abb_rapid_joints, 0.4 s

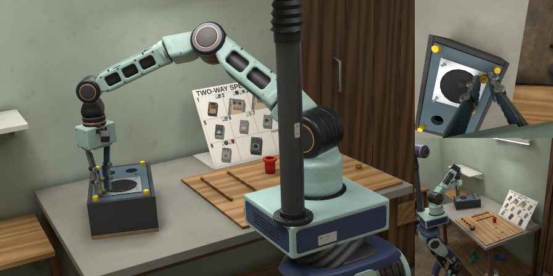R joints -21 53 41 72 -35 68 -134, 470 419 142, 0 0 -100, -31 95 0, 20. Torso joints 355. Base. Camera -1165 812 796, 87 -39 -31, -43 -90 -7
MoveAbsJ [-20.8,52.6,41.4,71.8,-34.5,67.9,-134.4], vmax, fine, tool0;
g_MoveTo 19.5;
Set_torso [354.5];
Set_base [0.0,0.0,0.0];

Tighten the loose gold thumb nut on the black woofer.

MoveAbsJ [-26.3,49.5,30.3,72.0,-25.0,64.9,-85.9], vmax, fine, tool0;
g_MoveTo 10.0;
Set_base [0.0,-0.1,0.0];
